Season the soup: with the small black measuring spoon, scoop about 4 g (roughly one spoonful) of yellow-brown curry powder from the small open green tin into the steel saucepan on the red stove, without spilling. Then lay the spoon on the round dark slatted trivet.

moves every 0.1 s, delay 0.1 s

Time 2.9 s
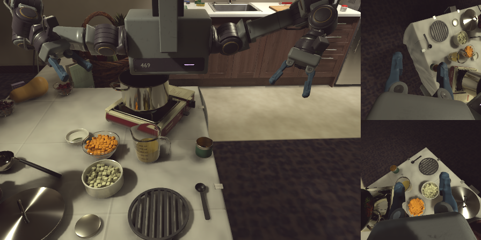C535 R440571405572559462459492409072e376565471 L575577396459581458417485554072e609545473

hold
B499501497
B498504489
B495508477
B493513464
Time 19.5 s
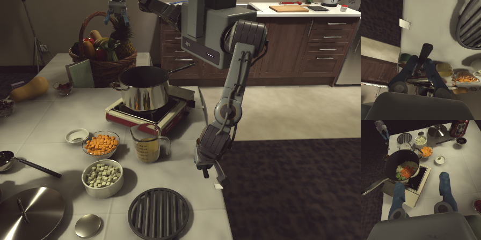C535 R439571537503559419401492490072e464565629 L525641398494591542401500487012e549550426

L500500501 B467445500
B469448499
B473454499
B479463499
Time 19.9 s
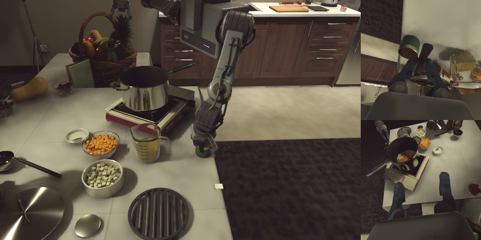C535 R438571564503559419401492490072e463565655 L523641425494591542401500487012e548550452

B485474500
B491485500
hold
hold
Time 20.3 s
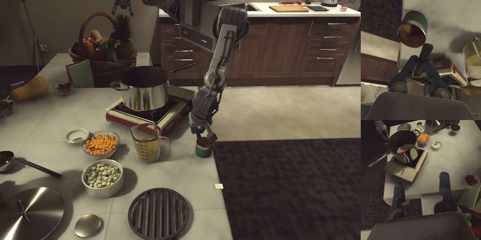C535 R438571576503559419401491490072e463565664 L523641437494591542401500487012e547550461

hold
hold
hold
hold
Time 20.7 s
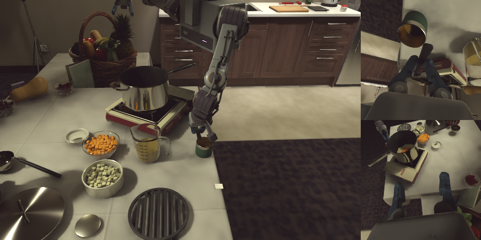C535 R438571575503559419401491490072e463565664 L523641436494591542401500487012e547550460

hold
L502499498497499500500
L504498495494498499500
L507496491489497498500
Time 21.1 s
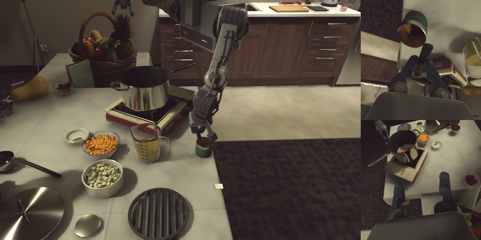C535 R438571575503559419401491490072e463565664 L523640435494592540401500486012e547549461

L510494488485496497500
L513491484481495496500
L516489481478494495500
L517487480477494495500
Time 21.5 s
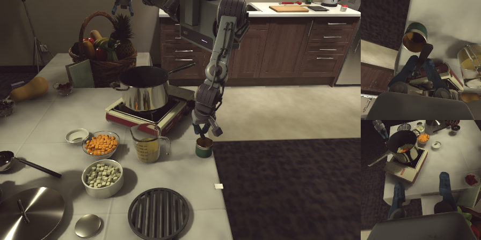C535 R438571575503559419401491490072e463565664 L526638431495597523402500481012e546542464

L518485479476493494500
L518485479476493494500
L519486479476493493500
L519487479476493493500
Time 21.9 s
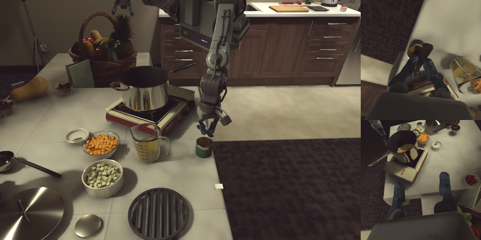C535 R438571575503559419401491490072e463565664 L532634425500600498403500474012e544535470

L519488479476493492500
L519491480476493492500
L518493480476493491500
L517496482478494492500
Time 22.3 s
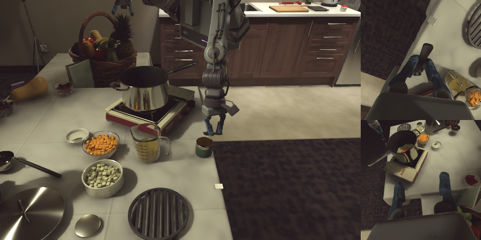C535 R438571575503559419401491490072e463565664 L538631418509596473406500467012e539532474

L514499484480495492500e485505504
L511501487485496494500e488506502
L508502491489497495500
L505502495493498497500
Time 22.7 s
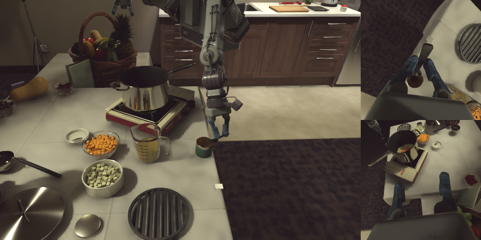C535 R438571575503559419401491490072e463565664 L542631414517588457407500462012e535534475

L503501497
hold
hold
hold
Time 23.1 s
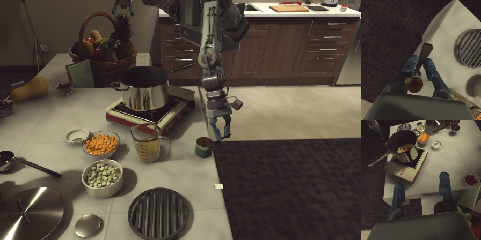C535 R438571575503559419401491490072e463565664 L542631413519587454408500461012e534535475

hold
L498499503497500499500
L495498506494500498500
L491497511489500496500
L487497515486500494500
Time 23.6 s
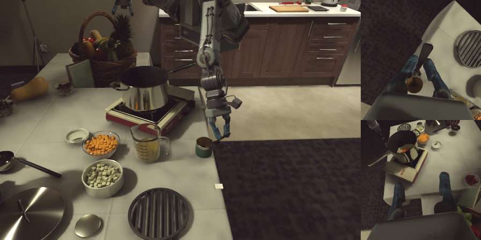C535 R438571575503559419401491490072e463565664 L541631414520584449408499461012e532534477

L485498518482499491500
L483499521479499490500
L483503524477500490500
L484506526477500490500
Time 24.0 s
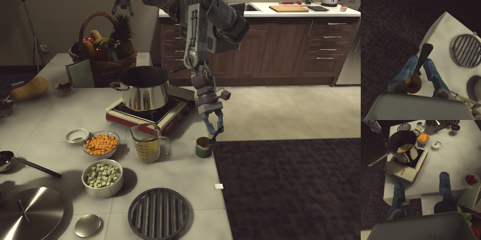C535 R438571575503559419401491490072e463565664 L537630420528570434408500460012e519539486

L486513524479501491500
L489519520483501492500
L493526514488501495500
L496531508493500497500
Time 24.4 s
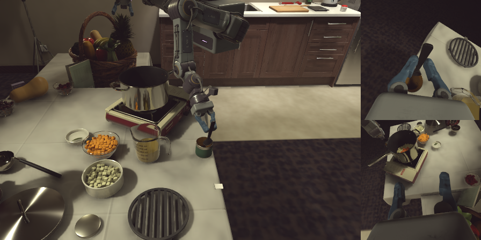C535 R438571575503559419401491490072e463565664 L533635427533553422408500461012e507552494

L499531504496500499500
L499527502
L500521501502500501500
L500515501505500502500
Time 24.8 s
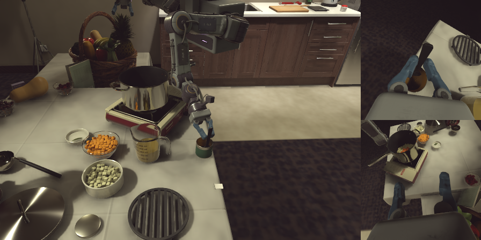C535 R438571575503559419401491490072e463565664 L533644428533550420408499461012e504562494

L500510500510500504500
L500507499514500506500
L501507499519500508500
L501508499522500509500
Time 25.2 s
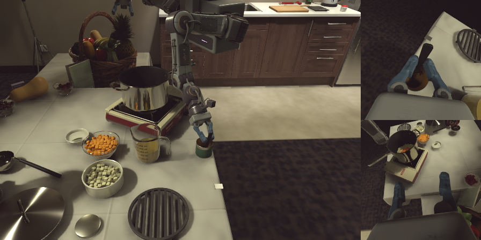C535 R438571575503559419401491490072e463565664 L533646428531561427408500461012e507558490

L501509499523500510500
L500509499524500511500
L500510499524500511500
L499510499524500511500e538481469
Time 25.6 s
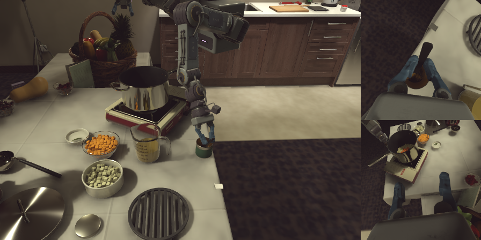C535 R438571575503559419401491490072e463565664 L533649427524580445408500461012e516549481

L500506498524500511500
L501502495524500511500
L503498493524500511500
L504497492524501511500
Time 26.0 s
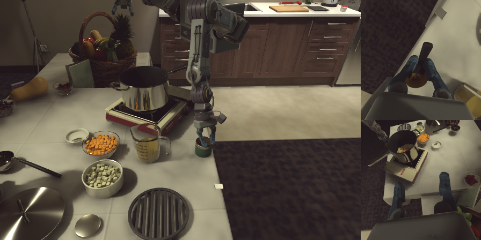C535 R438571575503559419401491490072e463565664 L533651426515593468408501460012e528545472

L504498492524501511500
L503499492524500511500
L503501492524500511500
L503502493523500511500
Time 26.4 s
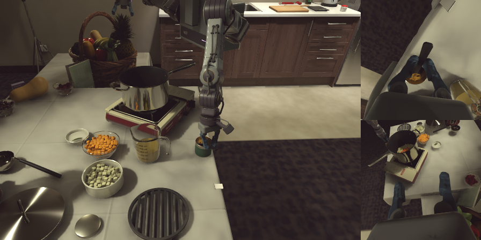C535 R438571575503559419401491490072e463565664 L534650424504600493408500461012e539546465

L504502494523500511500
L503500495523500511500
L503497495522500510500
L504493495520500509500
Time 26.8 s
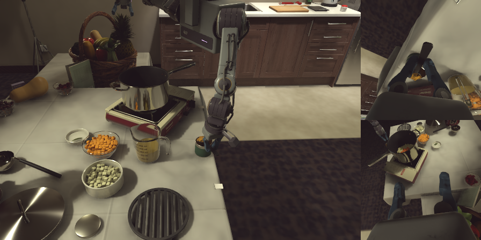C535 R438571575503559419401491490072e463565664 L535651422493598518408500461012e549554459

L504487495515500507500
L503484496510500505500
L502486497
hold
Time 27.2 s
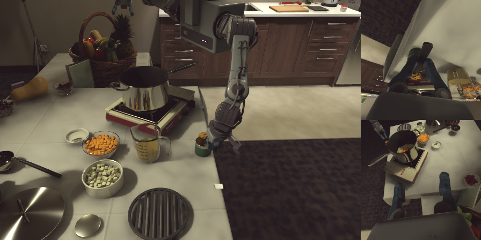C535 R438571575503559419401491490072e463565664 L536646421487594530408500461012e555557456

hold
hold
hold
hold
